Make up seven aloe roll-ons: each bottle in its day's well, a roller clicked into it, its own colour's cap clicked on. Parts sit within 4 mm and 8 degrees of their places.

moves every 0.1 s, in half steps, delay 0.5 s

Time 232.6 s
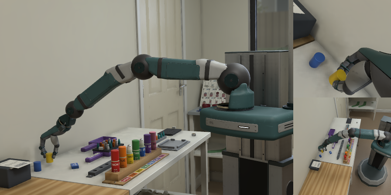C507 R391608659493600502407493535021t514528624i521566625m504564624e496516624

R609482466
R607484465t501504499i500496499m500501500
R607484465499500498500t500503499
R609484466499502498500i500497499
R609484466t500506499i499495499m500499500
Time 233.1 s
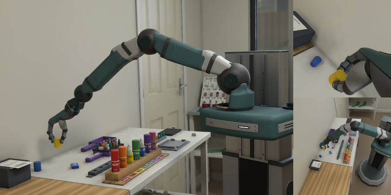C507 R401592656493600503407492535023t515527624i521566626m504565625e504491622

R607484467t501510498i499493498m500498499
R606484468t502516496i499489496m500496498
R607484467499502498500
R607486467i500489497m500497499
R604486468499502498500t502518495i500487496m500496499
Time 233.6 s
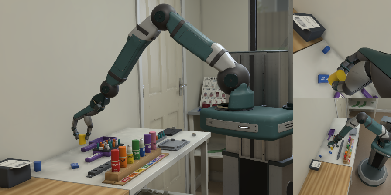C507 R432587646493600503407492536024t515526624i521566626m504565625e518470617

R596490471499502498500t502520494i500486496
R579500476t502519495
R558512483499502498500t502517495i499487496
R532520489t502514496i499489497m500497499
R514522497t502511497i499491497
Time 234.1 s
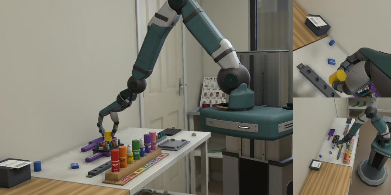C507 R460583637493600503407492537022t515527624i521565625m504564624e534457612

R504514498499500498500t502509498i499492498m500498500
Rt502508498i499493498m500499500
R500500500
hold
hold
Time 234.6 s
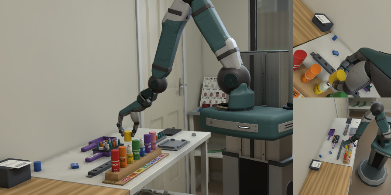C507 R478583632493600503408493538022t515528624i522565625m504564624e542452609

Rt501510498i500492498
Rt501511497i500491498m500498499
R498500501
hold
Rt501510498
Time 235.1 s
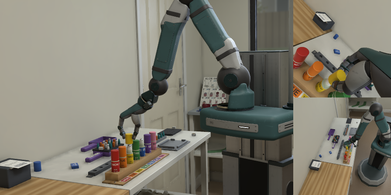C507 R478585632494600503408493538023t515527624i521566625m504564625e540453610

hold
hold
R499510498t502520495i499486496m500496499
R499524498t504531488i499479492m500492497
R500536500t504534485i499476490m501490496
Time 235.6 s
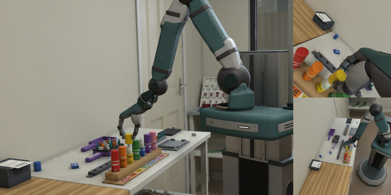C507 R478586632494600503408493538023t515527624i521566626m504564625e540453610

R500540500t505535485i498474490m501489496
R500532500t505533486
R500522500t506531488i498475491
R500518500t503524492i502480494m500493498
R502520499i502480493
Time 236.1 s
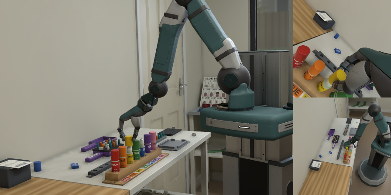C507 R478589631494600503408493538021t515529624i522565626m504564624e538455611

R502524499t501527490i500479492
R502528499t502530488i499477491m501492497
R501528497t503533486i499475490m501491496
R501522497t504535485i499475490m501490496
R501510497
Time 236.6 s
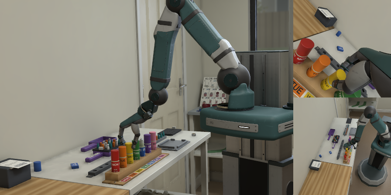C507 R478595632494600503408493538021t516528624i521566626m504562625e530459614

R501500497
R502492499
R502486499
R500484500
hold
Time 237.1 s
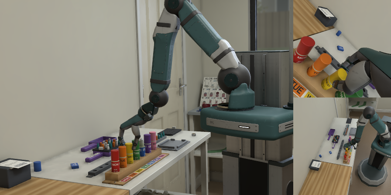C507 R478596632493600503408492538020t515528624i519565625m504562624e529461614

R500496500
hold
hold
hold
hold
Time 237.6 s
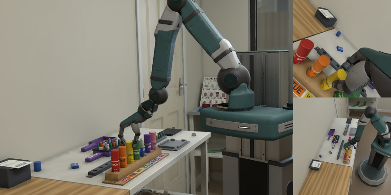C507 R478594631494600503408493538020t515528624i518565625m504562624e531459613

R500506500t502527490i502481493m501493497
R500510500t500510497i501493498m500498499
R500510500t500499500i499501500m500501500
R500506500t500497500i498503500m500503500
Rt500496500i499505500m500505500
Rt500493500i501508500m500510501
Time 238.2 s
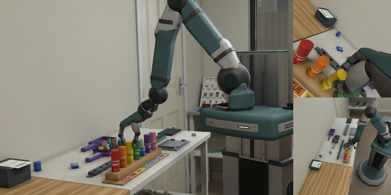C507 R478594632494600503408493538020t515528624i518565625m504562624e532458613

Rt500495500i502505500m500508501
Rt500498500i502502500
R500498500
R500486500i501499500
R500470500
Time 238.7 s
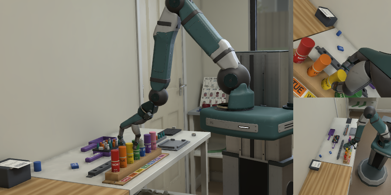C507 R478596632494600503408493538029t515524624i518570626m504566624e530460614

R492452501
R476444504
R447456507499498498500
R421480508499496498500
R401500512500494500500
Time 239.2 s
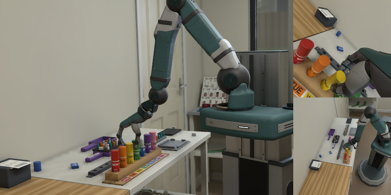C507 R478594632494600503408493538038t515520624i520573626m504573625e531459613

R391510514500494500500
R389516513500494500500
R391518512501496502500
R391518514501496502500
R389518515501496502500
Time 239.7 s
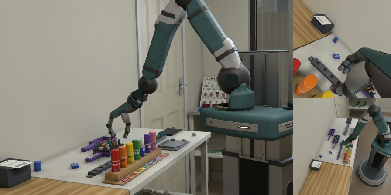C507 R466584633495600502407494536037t515520624i521573626m504573625e537455610

R389520513501496502500
R391520512
R389520513501498502500
R389518515502496504500
R389520513
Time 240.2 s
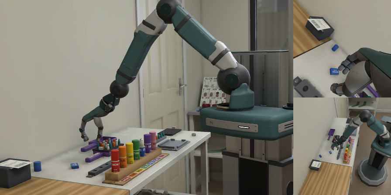C507 R438588637495600502405495532037t515520624i521573626m504573625e521466613

R391520514501498502500
R393522513501498502500
R399524513501498502500
R418532510
R443536508
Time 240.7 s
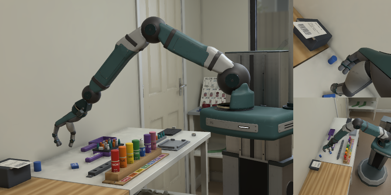C507 R409593641494600502404494529037t515520624i521573626m504573625e506483616

R469534504
R486526502
R496514500501500502500
hold
hold
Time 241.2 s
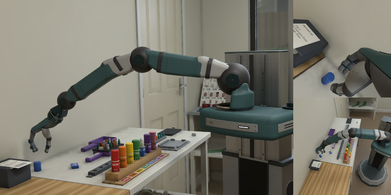C507 R385600644495600501404495527037t515520624i521573626m504573625e495510617

hold
R500512500
R500524500
R500536500503498501500
R500538500
R499532498
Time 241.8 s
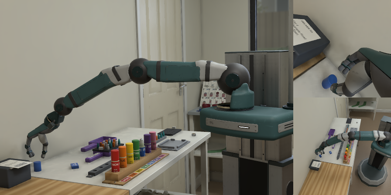C507 R382604644494600501404494527037t515520624i521573626m504573625e493521617

R499522498
R500512500
hold
hold
hold
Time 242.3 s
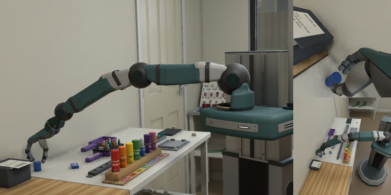C507 R382611644493600502404493526037t515520624i521573626m504573625e493526618

R499502498t500505500i500494500m500495500
R499504498499502498500
Ri500494500m500495500
R502500499500500500500t500504500m500496500
Ri500496499m500499500
R500500500t501512497i500491497m500497499
